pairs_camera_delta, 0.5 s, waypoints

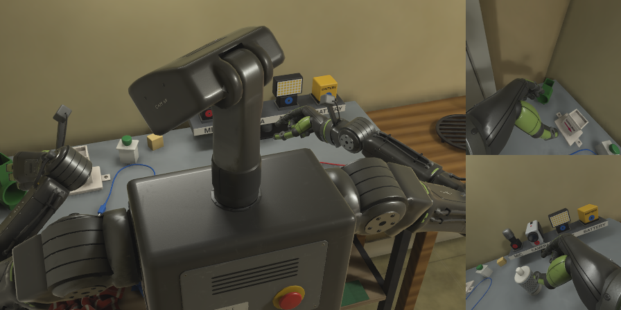R 116 -65 1377, -85 30 43, 14 -65 74, 21, tips 15 21 124, 16 70 125, 7 43 74, -10 40 66, -22 39 59. L -400 17 1178, -1 4 100, 100 -1 1, 82, tips 15 2 124, 21 -95 126, 4 -95 126, -12 -96 122, -28 -96 106. Base. Camera 926, 0 -79 -61

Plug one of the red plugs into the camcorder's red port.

R: position x=+103 y=+51 z=+76 rotation rx=-5.1 ry=+14.2 rz=-16.7 grip=+1 thumb thumb_x=+0 thumb_y=+0 thumb_z=+0 index index_x=+0 index_y=+3 index_z=+0 middle middle_x=-1 middle_y=+0 middle_z=+0 ring ring_x=+0 ring_y=+0 ring_z=+0 little little_x=+0 little_y=+0 little_z=+0 | L: position x=+0 y=+0 z=+0 grip=+1 index index_x=+0 index_y=-1 index_z=+0 middle middle_x=+0 middle_y=+0 middle_z=+0 ring ring_x=+0 ring_y=+0 ring_z=+0 little little_x=+0 little_y=+0 little_z=+0 | base forward=+0 left=+0 turn_left=+0.0
